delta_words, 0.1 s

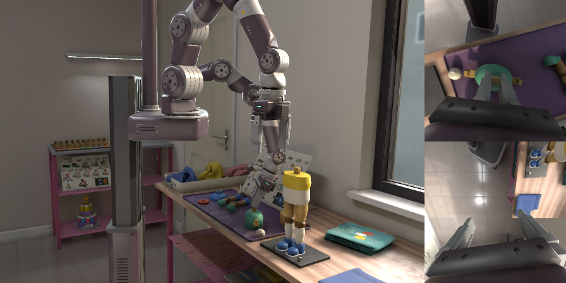R 158 165 1011, 0 100 0, 78 0 63, 94. L 184 501 1561, -41 91 -1, -3 0 100, 21. Base. Camera 606, 0 15 99, 100 -1 0

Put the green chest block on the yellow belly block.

R right 0 L up 5 tipaway 0 close 21
